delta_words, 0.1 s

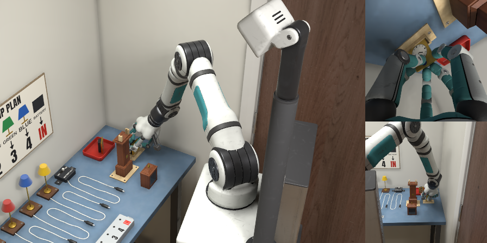R -159 1442 1742, -53 83 18, -73 -55 41, 14, tips 0 -14 144, 28 -8 147, 8 13 145, -8 13 144, -27 -7 147. Base. Camera 1501, 1 61 79, 100 -2 0

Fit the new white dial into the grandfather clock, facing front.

R near 1 close 14t500502499i485504494m498494497r501496499l516502494
